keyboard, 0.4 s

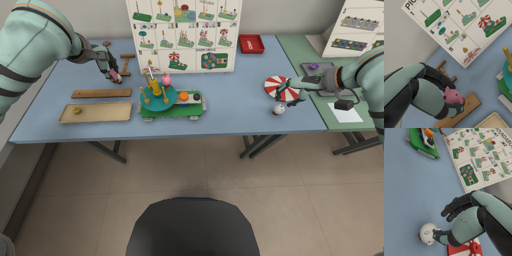R 313 370 299, 0 100 0, -70 0 72, 27, tips 13 20 104, 20 59 105, 5 59 105. L -262 313 367, 0 100 0, 7 0 -100, 26, tips 13 -18 105, 20 -55 105, 5 -58 106. Base. Head 1 46. Camera 439, 0 88 47, 100 0 0

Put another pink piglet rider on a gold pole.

L> d75 r40 s47 e2 x15
